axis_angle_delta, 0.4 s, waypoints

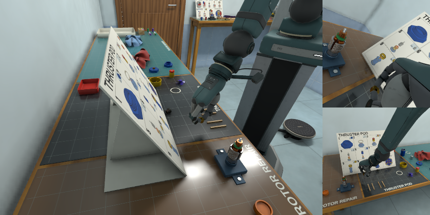R 638 -114 49, 8 -1 -100, 97 -22 8, 4, tips 18 32 107, 18 59 108, 6 44 65. Base. Camera 1003 28 370, -63 -50 -59, -63 77 2

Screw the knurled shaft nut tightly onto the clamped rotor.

position: 1.7 4.0 6.8; rotation: -0.05 -0.02 1.00 4.3; gripper: 0.0; thumb: 0.0 0.5 -0.3; index: 0.1 -0.6 -0.2; middle: 0.0 0.1 -0.2
